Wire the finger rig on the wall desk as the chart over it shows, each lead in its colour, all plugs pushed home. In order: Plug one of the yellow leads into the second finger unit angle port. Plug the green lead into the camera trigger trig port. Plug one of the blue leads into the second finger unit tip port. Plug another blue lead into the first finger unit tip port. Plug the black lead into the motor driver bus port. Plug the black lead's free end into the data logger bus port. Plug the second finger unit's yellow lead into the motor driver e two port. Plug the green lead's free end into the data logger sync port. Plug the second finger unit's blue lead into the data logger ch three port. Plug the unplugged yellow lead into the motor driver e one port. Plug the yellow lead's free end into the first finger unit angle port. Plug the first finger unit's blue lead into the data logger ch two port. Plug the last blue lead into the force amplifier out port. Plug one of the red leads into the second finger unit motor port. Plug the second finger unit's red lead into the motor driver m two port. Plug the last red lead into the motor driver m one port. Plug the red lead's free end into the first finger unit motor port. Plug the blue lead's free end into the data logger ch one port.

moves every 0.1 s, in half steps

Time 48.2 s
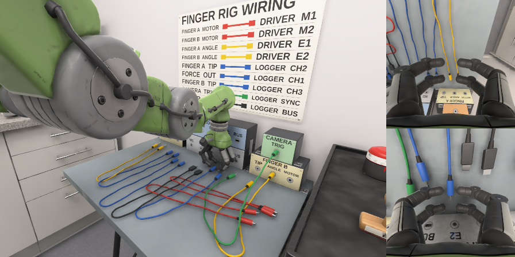C518 R524589406500600500426499568021t519481631i518518630m482517630r482482631e490521336 L446558422500600500423500564021t518518631i518482631m482482631r482518631e401518363

R466482460499502498500
R462488459
R466490463
R481494477
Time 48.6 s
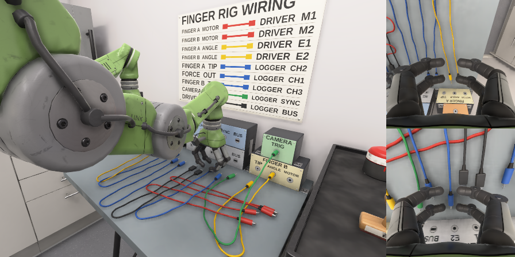C518 R517586398501600501427500568021t519481631i518518630m482518630r482482631e484527328 L446558422501600500423500564021t518518631i518482631m482482631r482518631e401518363

Re496492495 Le501502502
hold
R499500498500502500500
hold
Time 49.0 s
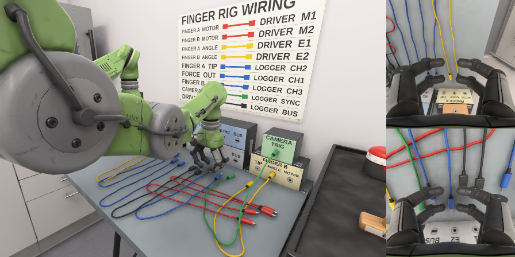C518 R517586398500600500427500569021t519481631i518518630m482518630r482482631e484526327 L446558422500600500423500564021t518518631i518482631m482482631r482518631e401518363

hold
R502488490500498500500
R506480476498494501500
R513482450498488501500
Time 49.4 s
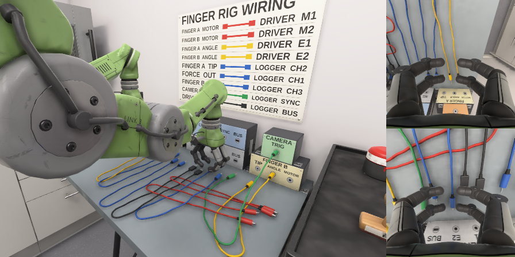C518 R517584396500600500426500568021t519481631i518518630m482518630r482482631e484526326 L446558422501600500423500564021t518518631i518482631m482482631r482518631e401518363

R517492430500484500500
R513508439500488500500
R510518463500492500500
R503516485
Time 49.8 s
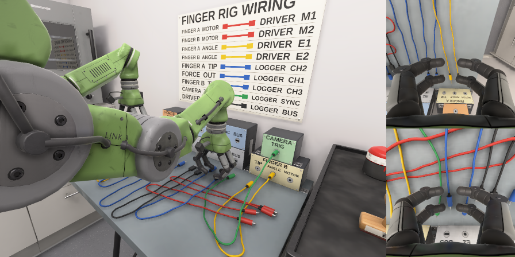C518 R520584385500600500421500561021t519481631i518518630m482518630r482482631e483530317 L446558422501600500423500564021t518518631i518482631m482482631r482518631e401518363

hold
hold
hold
hold
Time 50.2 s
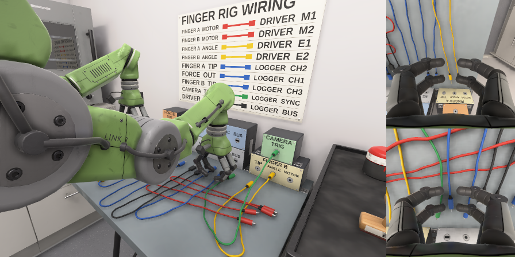C518 R520586385500600500421500561021t519481631i518518630m482518630r482482631e483530317 L446558422500600500423500564021t518518631i518482631m482482631r482518631e401518363

hold
R496506501
R494514505
R494526502
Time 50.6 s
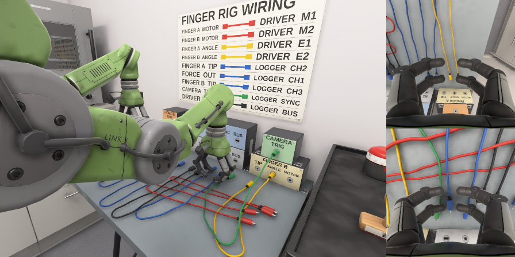C518 R519587385500600500421500561021t519481631i518518630m482518630r482482631e482530317 L446558422500600500423500564021t518518631i518482631m482482631r482518631e401518363

R496530501501498502500
R491522502501496502500
R487508506500494500500
R487502506t499501500
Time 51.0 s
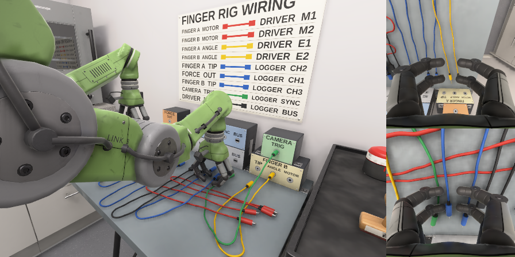C518 R518591386500600500419500559021t519481631i518518630m482518630r482482631e482531318 L446558422500600500423500564021t518518631i518482631m482482631r482518631e401518363

R491502502
Rr500500499
hold
hold
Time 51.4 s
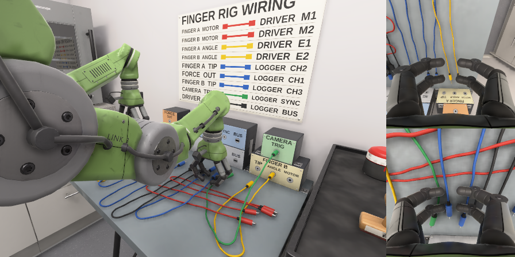C518 R517591387500600500419500558020t518482630i518518630m482517630r482482630e482531318 L446558422500600500423500564021t518518631i518482631m482482631r482518631e401518363

hold
hold
R500506497
R502508499503498500500t500503500i500497500m500498500r500502500
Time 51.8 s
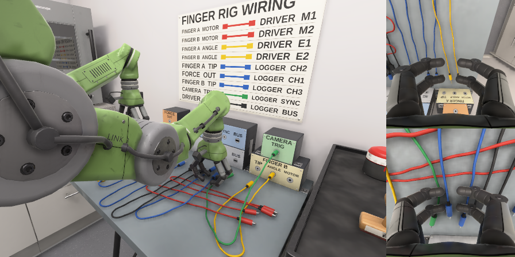C518 R517591386500600500419500558020t518482630i518518630m482517630r482482630e482531318 L446558422500600500423500564021t518518631i518482631m482482631r482518631e401518363

Rt500504500i500495500m500496500r500504500
R500506497t500503501
Rt500498501i500495500m500496500r500504500
Ri500495500m500496500r500504500
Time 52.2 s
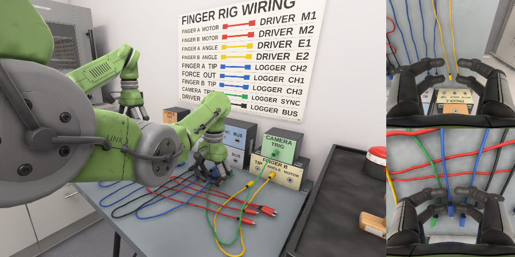C518 R518591386500600501418500557012t518485629i518513630m482514630r482486630e482532318 L446558422500600500423500564021t518518631i518482631m482482631r482518631e401518363

Ri500495500m500496500r500504501
Ri500495500m500500501r500499500
Ri500495500m500501500r500499500
Ri500495500
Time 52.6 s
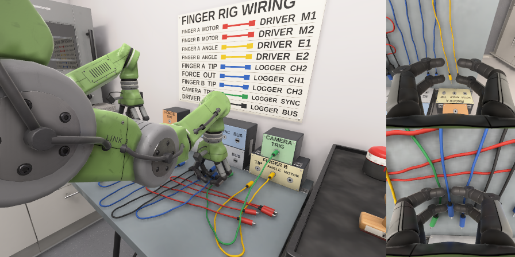C518 R517592387500600501418500557008t518484628i518509631m482512631r482486630e482532318 L446558422501600500423500564021t518518631i518482631m482482631r482518631e401518363

Rt500498502i500495500
Ri500495500
Rt500500502i500497499
Rt500507499i500491493m500489495r500510495
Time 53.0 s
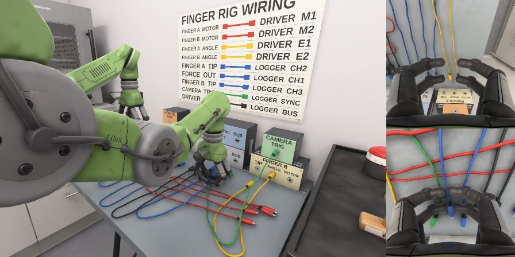C518 R517592387500600501418500557003t518484628i518503631m482513630r482486630e482532318 L446558422501600500423500564021t518518631i518482631m482482631r482518631e401518363

Rt500513494i500482485m500480487r500520488
Rt500518490i500477479m500474480r500526481
Ri500477481m500475482
Rr500525483
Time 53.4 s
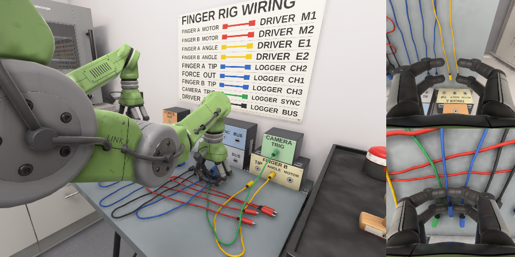C518 R518592386500600501418500557000t518488628i518501629m482510629r482488629e482532318 L446558422500600500424500564021t518518631i518482631m482482631r482518631e401518363

Rt500516491
Rr500526483
Rt500517490i500477480m500475482
Ri500476480
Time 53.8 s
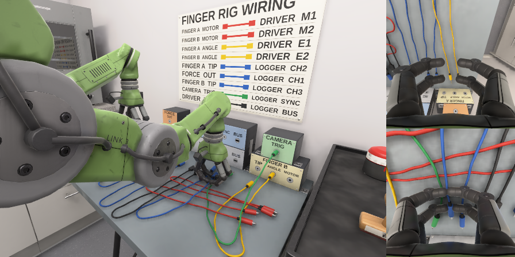C518 R518592386500600501418500557000t518488628i518501629m482510629r482488629e482532318 L446558422500600500423500564021t518518631i518482631m482482631r482518631e401518363

R497494500r500526482
R497472500
R506448495498502501500
R517430489i500475479m500474481
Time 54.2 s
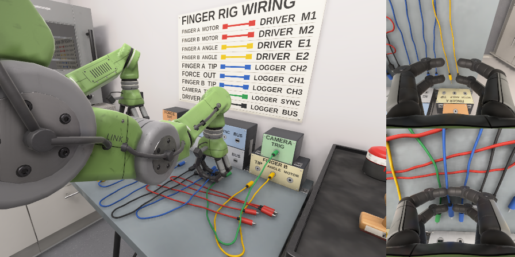C518 R518588387500600501418499557000t518488629i518501630m482510629r482488629e482530318 L446558422500600500423500564021t518518631i518482631m482482631r482518631e401518363

R536420477500504500500t501517489
R555410466500508500500
R572412458499510498500r500527481
R585430451497510500500
